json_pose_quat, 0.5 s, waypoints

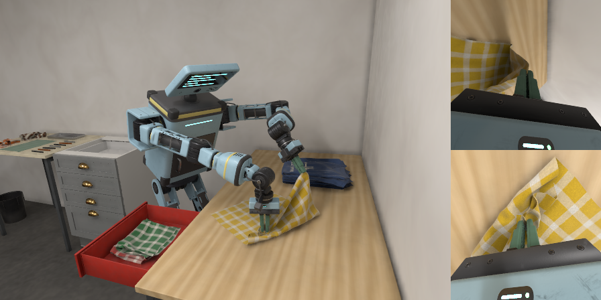R 667 -97 838, 3 -2 -100, -76 -65 -1, 7. L 667 147 1007, 68 -7 -73, 73 -8 68, 2. Base. Camera 1297 -821 1448, -73 63 -29, 66 75 -5
{"right": {"position": [0.667, -0.097, 0.838], "rotation": [0.001, 0.908, -0.418, 0.017], "gripper": 0.007}, "left": {"position": [0.667, 0.147, 1.007], "rotation": [0.272, 0.694, 0.620, 0.245], "gripper": 0.002}, "base": [0.000, 0.000, 0.000]}

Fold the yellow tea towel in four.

{"right": {"position": [0.666, -0.098, 0.845], "rotation": [0.004, 0.908, -0.418, 0.015], "gripper": 0.000}, "left": {"position": [0.668, 0.147, 1.006], "rotation": [0.272, 0.694, 0.621, 0.244], "gripper": 0.000}}
